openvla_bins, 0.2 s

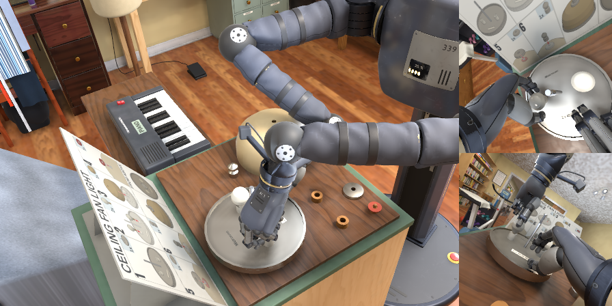R 102 104 936, -41 89 17, -66 -16 -73, 19, tips 15 30 124, 23 64 125, 6 64 125, -10 40 66, -21 39 60. L 79 152 843, 35 54 77, 71 -69 16, 46, tips 14 -17 125, 24 -78 126, 6 -78 126, -10 -41 59, -21 -40 54. Camera 778, -9 -73 -67

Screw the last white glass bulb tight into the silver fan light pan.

128 128 128 128 128 128 110 128 128 128 128 128 128 128 128 128 128 128 128 128 128 128 129 129 128 120 66 72 128 128 128 128 128 128 128 128 128 128 128 128 128 127 128 130
